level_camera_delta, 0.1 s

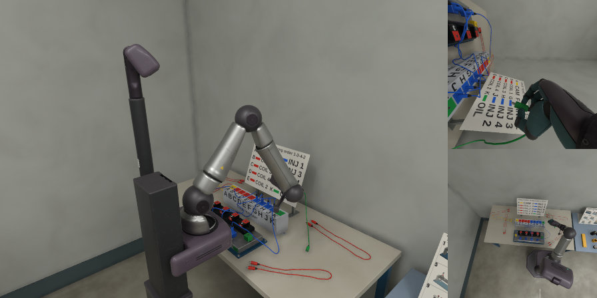R 253 598 1200, 42 48 77, -69 -37 62, 2, tips 18 34 106, 18 57 108, 7 45 63, -10 43 56, -22 42 51. Base. Camera 903, -1 32 95, 100 4 0

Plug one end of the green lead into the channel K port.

R482533509496489485498t500508496i501492496m500500500r500500500l500500500 B500500500
